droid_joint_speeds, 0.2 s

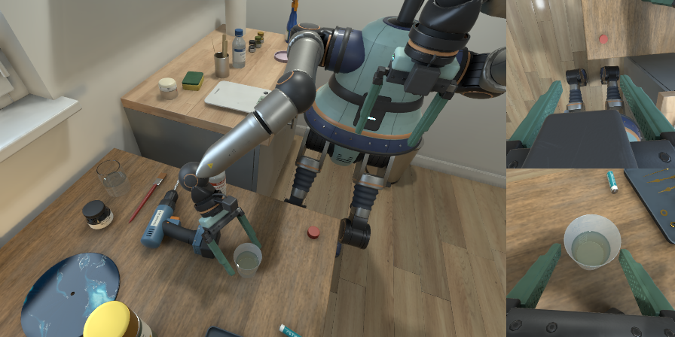R joints 94 -10 130 65 107 81 -128, 584 -210 51, 27 64 -72, 92 -40 -1, 80. L joints 130 5 -100 71 -51 98 -115, 411 -8 368, 0 0 -100, 0 -100 0, 80. Torso joints 282. Camera 840 -118 650, -65 -21 -73, -34 94 4

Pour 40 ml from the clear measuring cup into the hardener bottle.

[-0.22, -0.04, 0.07, -0.29, 0.09, -0.23, 0.12, 0.00, 0.00, 0.00, 0.00, 0.00, 0.00, 0.00, 0.00, 0.00, 0.000]
